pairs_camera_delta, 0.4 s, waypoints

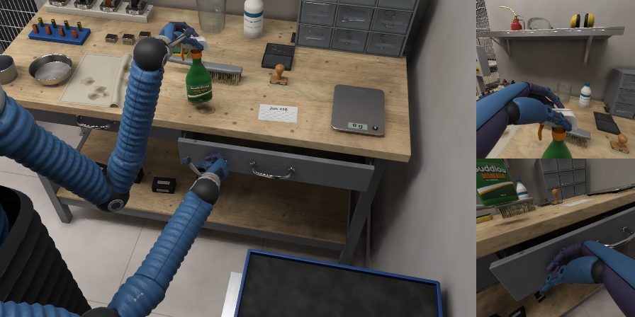R -116 17 1588, -46 -13 88, 83 -42 37, 26, tips 15 21 145, 23 62 142, 6 63 143, -10 62 137. L -124 -338 1416, 62 7 78, 43 80 -42, 23, tips 19 -28 145, 26 -66 141, 6 -66 140, -10 -79 137. Camera 1269, 0 -65 -76

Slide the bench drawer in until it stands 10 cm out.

R: position x=+1 y=-4 z=+2 rotation rx=+0.0 ry=+0.3 rz=-0.2 grip=+2 thumb thumb_x=+0 thumb_y=+0 thumb_z=+0 index index_x=+0 index_y=+3 index_z=+0 middle middle_x=-1 middle_y=-1 middle_z=-1 ring ring_x=+0 ring_y=+0 ring_z=+0 | L: position x=+0 y=-1 z=-1 grip=-15 thumb thumb_x=+2 thumb_y=-22 thumb_z=-2 index index_x=-2 index_y=+12 index_z=-4 middle middle_x=+0 middle_y=+12 middle_z=-6 ring ring_x=+0 ring_y=+0 ring_z=+0
